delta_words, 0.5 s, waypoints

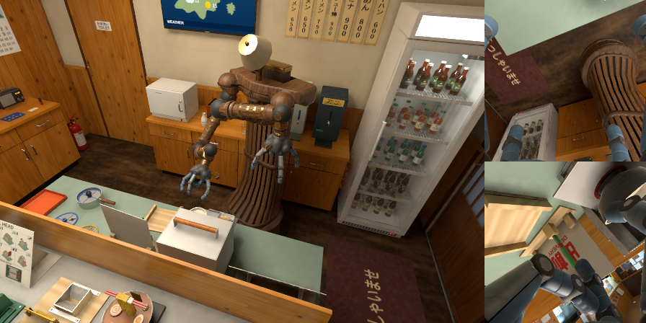R -263 1094 1138, -34 66 -67, -34 -75 -57, 0, tips 0 34 122, 75 0 179, 0 32 179, -75 0 179. L 189 777 1015, 0 100 1, -99 0 -11, 195, tips 0 110 179, 110 0 179, 0 -110 179, -110 0 179. Base. Camera 1319, 2 60 80, 100 -3 0

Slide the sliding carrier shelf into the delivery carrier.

R right 108 down 54 near 23 tipnear 15 ccw 7 tipleft 8t500500500i500500500m500500499r500500501 L right 1 B500500500
